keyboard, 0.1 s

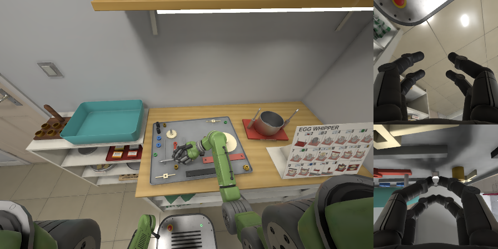R -58 676 321, -80 59 -10, 12 0 -99, 2, tips 18 -8 146, 18 9 146, -18 5 145, -18 -5 145. L -261 1074 5, -23 97 -11, -45 -21 -87, 40, tips 18 28 147, 18 -28 147, -18 -28 147, -18 28 147. Base. Camera 1583, 0 77 64, 100 0 0

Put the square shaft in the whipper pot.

R> d1 r14 w1 x2 thumb 0 3 -3 index 0 -3 -4 middle 0 -3 -4 ring 0 3 -5 L> x1
